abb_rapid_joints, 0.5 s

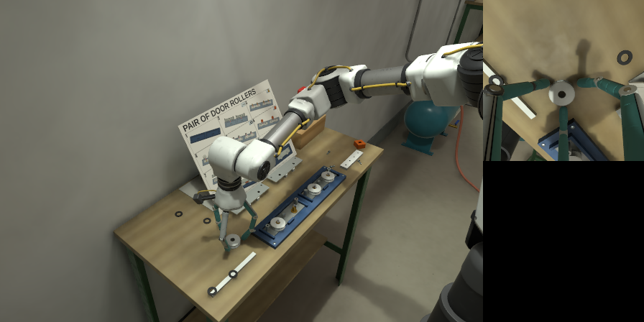R joints 56 48 -79 104 65 -82 162, 536 -238 16, 0 0 -100, -28 -96 0, 53, tips 0 -33 200, 29 16 200, -29 16 199. Torso joints 483. Base. Camera 480 452 801, 3 -80 -60, -100 -3 -1
MoveAbsJ [56.3,48.3,-78.6,104.5,64.5,-82.0,161.8], vmax, fine, tool0;
g_MoveTo 53.2;
Set_thumb [0.0,-33.0,199.7];
Set_index [28.6,16.2,199.9];
Set_middle [-28.7,16.5,199.1];
Set_torso [483.0];
Set_base [0.0,0.0,0.0];

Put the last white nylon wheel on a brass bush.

g_MoveTo 24.1;
Set_thumb [0.0,-23.5,199.7];
Set_index [18.2,10.1,199.9];
Set_middle [-22.1,12.4,199.8];
Set_base [-0.1,0.0,0.0];
